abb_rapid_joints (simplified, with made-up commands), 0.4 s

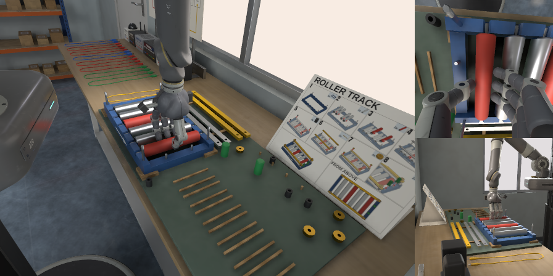R joints -4 46 34 122 -60 30 -39, 417 257 892, -2 5 -100, -34 94 5, 33, tips 0 -29 176, 30 28 178, 0 27 177, -30 27 178. Torso joints 871. Base. Camera 341 -391 1363, 24 78 -58, 97 -24 8
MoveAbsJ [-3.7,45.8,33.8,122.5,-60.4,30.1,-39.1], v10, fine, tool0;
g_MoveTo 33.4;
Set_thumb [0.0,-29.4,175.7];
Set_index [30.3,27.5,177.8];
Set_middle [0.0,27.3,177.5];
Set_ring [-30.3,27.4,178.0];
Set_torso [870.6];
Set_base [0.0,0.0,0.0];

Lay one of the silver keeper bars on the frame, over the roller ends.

MoveAbsJ [-1.3,44.5,38.7,120.0,-57.8,36.4,-47.8], v100, fine, tool0;
g_MoveTo 18.8;
Set_thumb [0.0,-22.7,175.6];
Set_index [30.3,18.0,177.9];
Set_middle [0.0,19.0,177.6];
Set_ring [-30.3,17.9,178.1];
Set_base [0.2,0.0,0.0];
